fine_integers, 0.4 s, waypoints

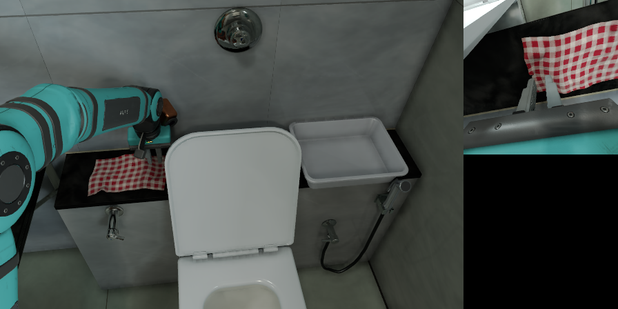R 694 -493 643, 9 -4 -99, 37 93 0, 18. Camera -58 -315 1464, 59 -34 -73, -48 -87 2
69368,-49266,64323,5781,29870,-308,1760

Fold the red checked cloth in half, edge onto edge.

69449,-36302,71693,5961,30822,-49,1760
